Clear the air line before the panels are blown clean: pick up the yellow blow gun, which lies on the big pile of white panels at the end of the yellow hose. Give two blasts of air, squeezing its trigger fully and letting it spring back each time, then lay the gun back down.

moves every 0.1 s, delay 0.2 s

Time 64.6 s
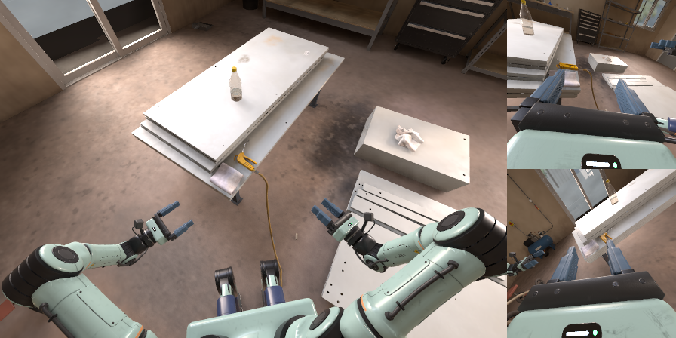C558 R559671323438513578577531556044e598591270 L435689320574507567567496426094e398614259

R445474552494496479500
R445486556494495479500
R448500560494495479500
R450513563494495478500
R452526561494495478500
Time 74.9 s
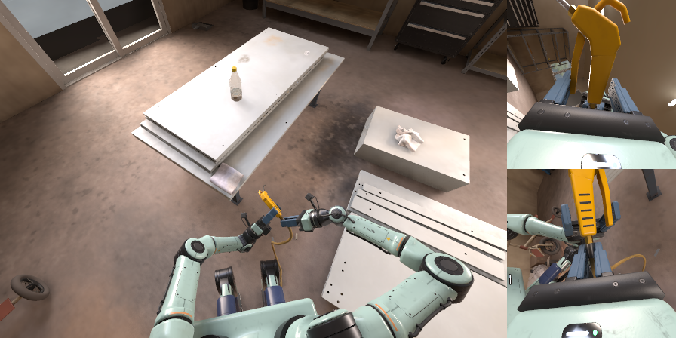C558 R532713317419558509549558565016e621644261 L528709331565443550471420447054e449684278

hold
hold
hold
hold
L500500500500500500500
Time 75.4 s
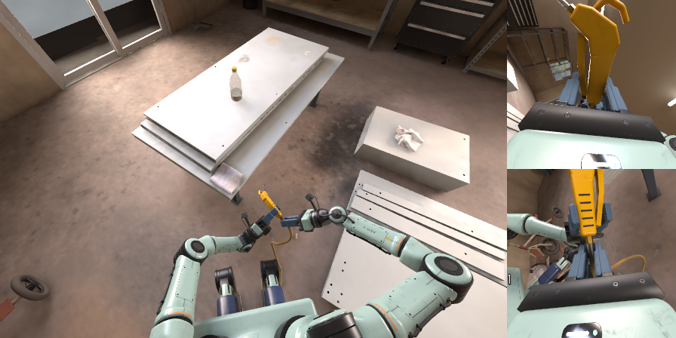C558 R533714318419558509549558565016e621644260 L528708331565442550470421447043e449684279

hold
hold
hold
L500500501500500500540
hold
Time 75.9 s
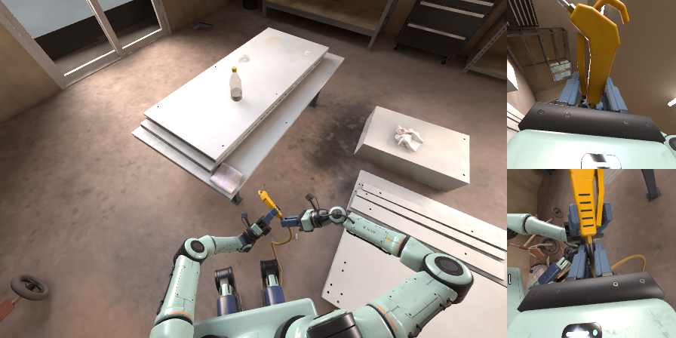C558 R533714317419558509549558565016e621644260 L528708331565442550470421447043e449684279

hold
L501500499
hold
hold
L494507495
R499499502501500500500 L487513489500499501500
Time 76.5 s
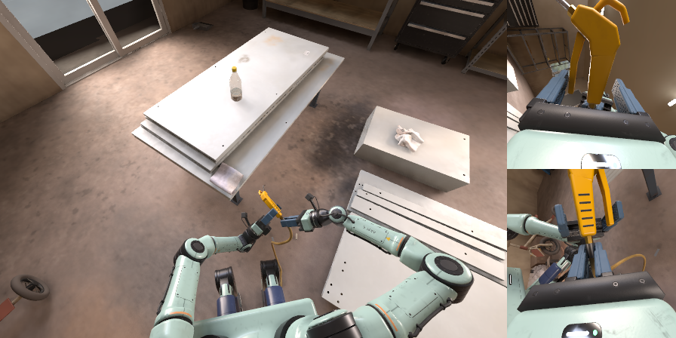C558 R533714317419558509549559564016e621644261 L528708331565442550470421447083e449684279

R495500514503500497500 L480519478
R489502529506499492500 L479519469
R482505549510499485500 L487512467
R477507565513499480500 L497503472
R474508576516499477500 L503498482
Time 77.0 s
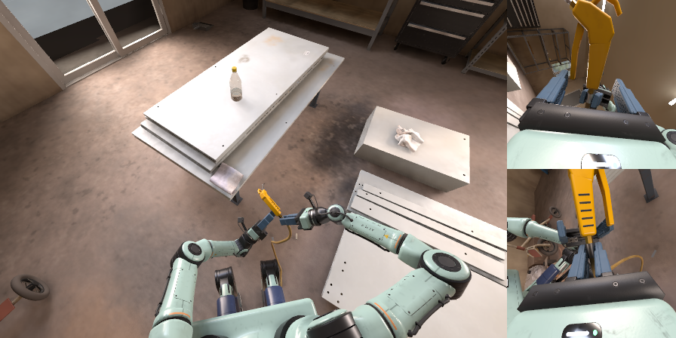C557 R531714322422562510552554566016e617640268 L522714324565443551472420446083e444687275

R473510581517499476500
R473512582518499475500
R473515582518499475500e411472560 L500500499
R474519581518499475500e407484551
R475523581518498475500e404499542
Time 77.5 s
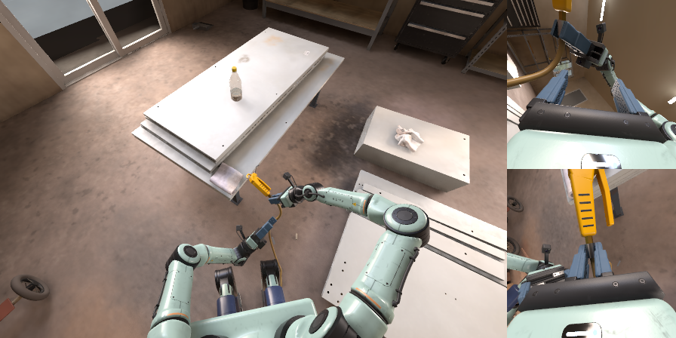C558 R521719349442579522562525574016e597629291 L522714318565443551472420446083e442687275

R476528579518498475500
R477531577518498476500
R479532567515499480500
R483532554512499485500
R489528536508500491500
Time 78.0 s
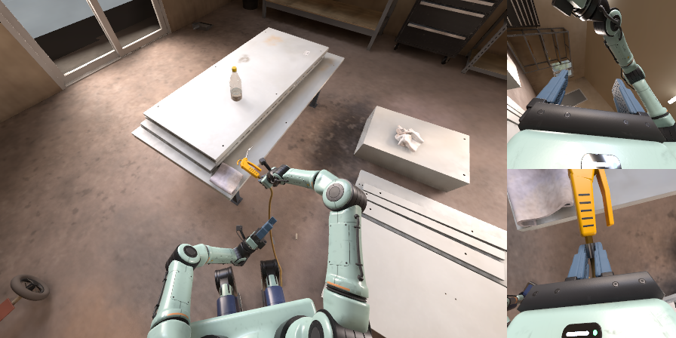C558 R511729380470587540562486577016e561631308 L522714318565443551472421446083e442687275

R494522521
R498514510502500498500
hold
hold
hold
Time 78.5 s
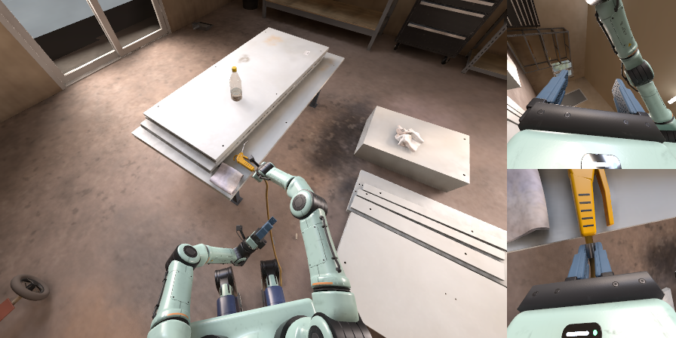C558 R506739395482585549558470575016e544650309 L522714318565443551472420446083e442687275

hold
hold
hold
R501501501500500500539
hold
hold
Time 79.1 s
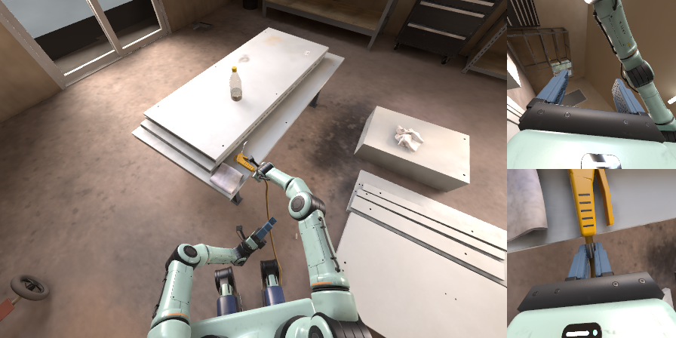C558 R506740395482586549558469575028e543651308 L522714318565443550472421446083e442687275

hold
R500499499
R501491496
R502481491
R504468484
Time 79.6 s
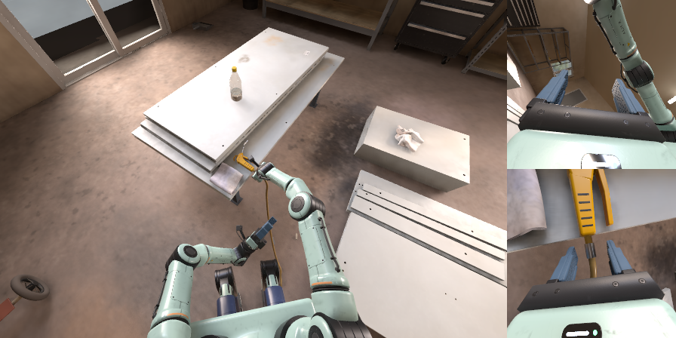C558 R506740395482586548558469575055e543651308 L522714318565443550472421446083e442687275

R506460477
R508456471
R509456467e501425492
R509460465e493430488
R508464465e488437485
